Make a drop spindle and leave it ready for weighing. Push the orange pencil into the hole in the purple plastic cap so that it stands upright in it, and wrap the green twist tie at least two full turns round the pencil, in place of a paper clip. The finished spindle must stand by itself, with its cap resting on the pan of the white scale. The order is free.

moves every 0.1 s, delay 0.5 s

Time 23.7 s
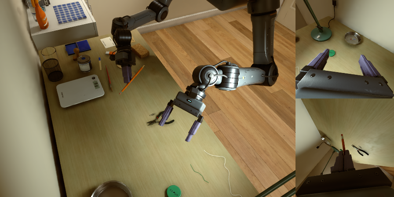C549 R476683435512559420550566556007e513655549 L525663354451560437421501562094e624663432

L546518510502504499500e531490525
L546518511503504499500e530489526
L547518511502505498500e527487525
L547517510502505498500e525487525
L546519510502504498500
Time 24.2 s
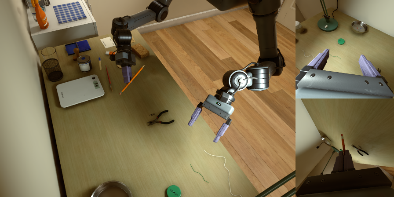C549 R476683435512559420550566556007e513655549 L552673360449564443426501568094e640663447

L544522511501504499500
L541526512501503500500
L536532513500503500500
L530538513499503501500e498499526
L522542513499503503500e492503524
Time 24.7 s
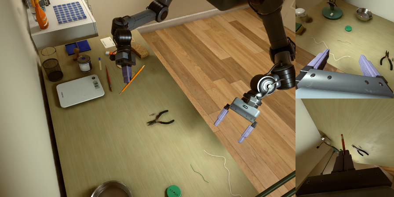C549 R476683435511559420550566556007e513655549 L578682366446568450433501574094e655656462

L515545513498502503500
L510547513497502504500
L507548513496501504500
L505548513496501504500
L504547513497501504500e504499494
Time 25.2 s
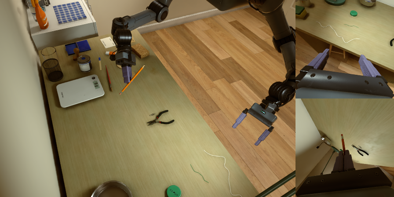C549 R476683435511559420550566556007e513655549 L598700372442567454438500578094e657653477

L504546511497501504500e513494485
L506542510497501504500e511495481
L504526508e507496486
L501510504e505497494
L500502500500500500500
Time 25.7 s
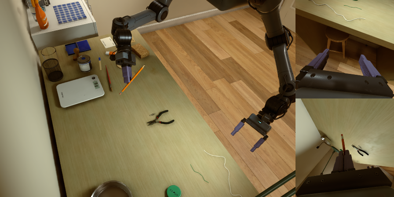C549 R476683435511559420550566556007e513655549 L603727380435559452440500580094e654655480

hold
hold
hold
R504498505497493502500 L493479507504505501460e518484498
R508495511494487504500 L487458514508510502460e530472496
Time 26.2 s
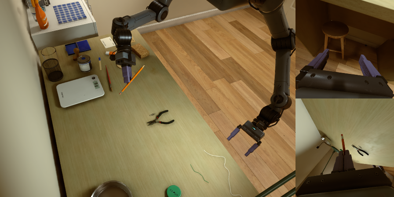C549 R476683435511559420550566556007e513655549 L604742384432554451442500581094e658653474

R509495512492485505500 L486450516509512503460e528472495
R509495512492484505500 L484450517509512503500e520479496
R509494513493484505500 L483450517509512503460e516482494
R509494513493484505500e486493508 L482451517509513504470e515481488
R509495512492484505500e482490510 L480453519510513504500e513484483
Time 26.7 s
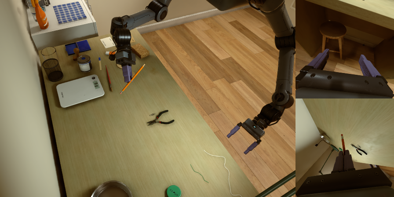C549 R477682437517556419543570557007e511655551 L602732386428556459448494585093e665647473

R509495513492485505500e481489510 L476456521511514504500e503497485
R508494514493485505500e482487509 L472462524511515504500e495507484
R508494514493485505500e482486506 L468468525511514504500
R509495513493484505500e482485504 L464474525511514504500
R509496513492484505500e482484503 L463480526511515504500
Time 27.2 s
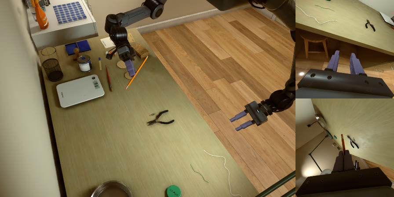C549 R483679444537546419517582555007e504652555 L592705396419557487469476592034e674636469

R508496514492484505500e483482502 L460484528511515504500e492503463
R508495515493484505500e484480500 L458487528511514504500
R508495514493485505500e485481498 L459489528511514504500
R508496514493485505500e486481496 L459489528511514504500e478510462
R509496515493484505500e486478496 L459489528510514503500e478502456
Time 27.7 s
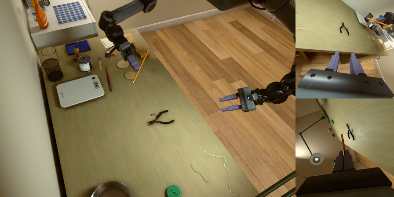C549 R488676452556540427493590544007e495644559 L574689411416550522497456590034e672639457

R508495514493484505500e485476496 L460489527510514503500e473500456
R508496515493485505500e486475495 L460488527511514504500
R508496515493485505500e488475493 L460488528511514504500
R508496515493484506500e490474491 L460489528511514504500
R507496515493484506500e491475490 L460488527510514504500e452508470
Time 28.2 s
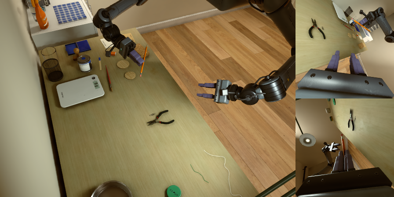C549 R493673460572537441474593525007e486634558 L551682427424537553523439576034e662643435

R507496515493485505500e493476489 L461488526510514503500e449506472
R508496515493485505500e495476489 L461488525511514503500e445506478
R507497515493485505500e496476489 L461488526511513503500e442505483
R505497513494487504500e496477491 L465490524509512503500e446502487
R504498508496491503500e497484495 L479494515505508502500e466498491
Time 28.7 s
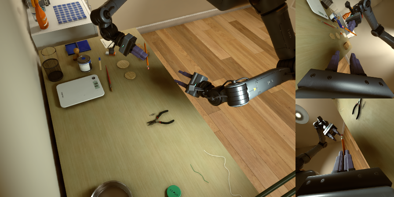C549 R497671468583538459459591502007e480620554 L529676443440518578546428552034e638649417

R503499504e498492499 L493498505e488496494
R503501501499499500500 L500500500
hold
hold
R499499500 L500500500
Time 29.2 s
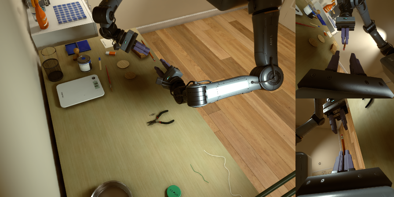C549 R500669475588541475454587481007e478608550 L510670456460500592559423526034e610650408

hold
hold
L497500507501500500486
L493499514
L492500517
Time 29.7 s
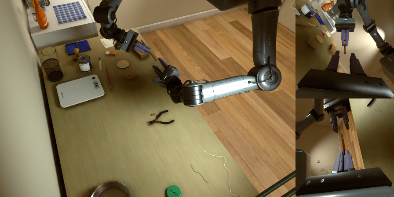C549 R500669476588541476454587480007e477608550 L510670456460501592559423526034e610649408

L493500516
L494499513
L496500510
L498500505
hold
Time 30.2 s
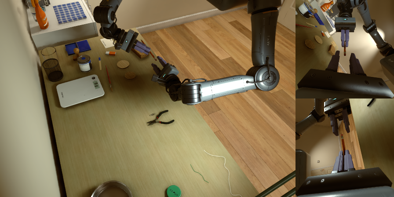C549 R500669476588541476454587480007e477608550 L508670461460500592559423526020e609652410

hold
L500500500500500500480
hold
hold
hold
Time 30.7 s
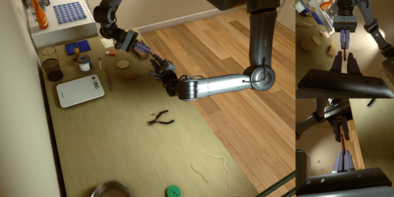C549 R500669476588541476454587480007e477608550 L506670465460500592559423526020e607653412

hold
hold
hold
hold
R500500500500500500533
hold
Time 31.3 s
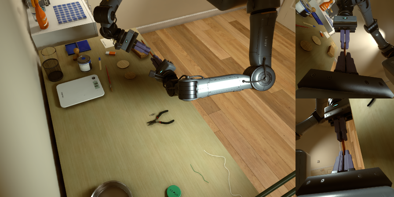C549 R500669476588541476454587480007e477608550 L506670465460500592559423526006e607653412

hold
hold
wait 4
R494496499
R482490496e501477485
R473487501499501502500e496473497
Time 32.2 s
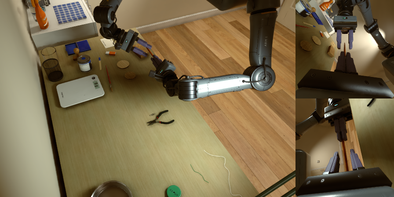C549 R500669476588541476454587480040e477608550 L506670465460500592559423526006e607653412

R470489515497503505500e487482526
R473496530496507507500e481496557
R477500538494509510500
R481502543493509511500
R484502545493509511500
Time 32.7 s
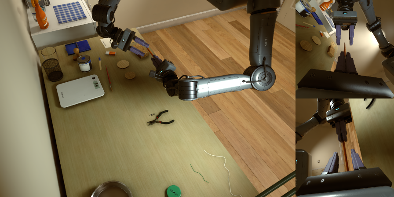C549 R494666475587542475453586479040e477600547 L506670465460500592559423526006e607653412

R489502545493509511500
R493501546493510511500e517509576
R498501547493510511500
R502501547493509511500
R505500546493509510500
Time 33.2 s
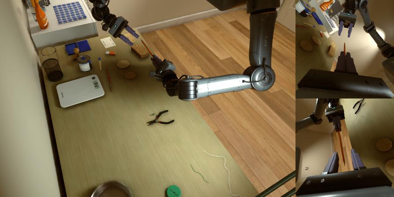C549 R482665496573553457435573479040e472602586 L506670465460500592559423526006e607653412

R506500546493509510500
R506500546493509511500
R505500547492509511500
R505500547492509510500
R505500547493509510500
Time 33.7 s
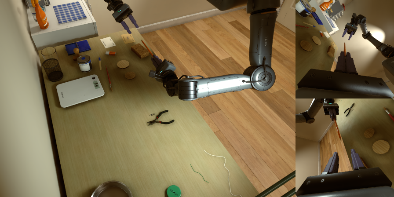C549 R481666522551560438418554484040e487603627 L506670465460500592559423526006e607653412

R504499536495507508500
R502499516
R500500502499500501500
hold
hold
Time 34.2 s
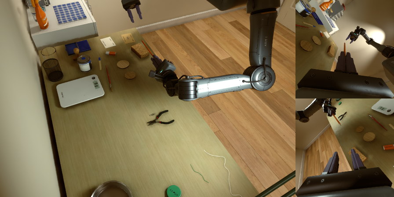C549 R484666548526558423406534494040e514591653 L506670465460500592559423526006e607653412

B497499498
B490498492
B480496483
B469494474
B459492466
